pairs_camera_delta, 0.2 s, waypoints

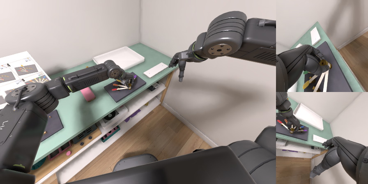R 166 -88 408, 0 64 77, -18 -76 63, 81, tips 13 -10 103, 18 89 104, 3 90 105, -11 90 102, -24 88 86. L -57 -48 629, -1 64 77, -67 57 -48, 16, tips 17 -24 104, 19 -54 105, 2 -51 104, -9 -36 47, -18 -35 43. Base. Camera 1333, 0 -64 -77

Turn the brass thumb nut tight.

R: position x=+0 y=+0 z=+0 | L: position x=+0 y=+0 z=+0 rotation rx=+0.2 ry=+2.1 rz=+2.1 grip=-15 thumb thumb_x=-5 thumb_y=-32 thumb_z=-15 index index_x=-2 index_y=+15 index_z=-6 middle middle_x=+2 middle_y=+13 middle_z=-7 ring ring_x=+0 ring_y=+0 ring_z=+0 little little_x=+0 little_y=+0 little_z=+0 | base forward=+0 left=+0 turn_left=+0.0
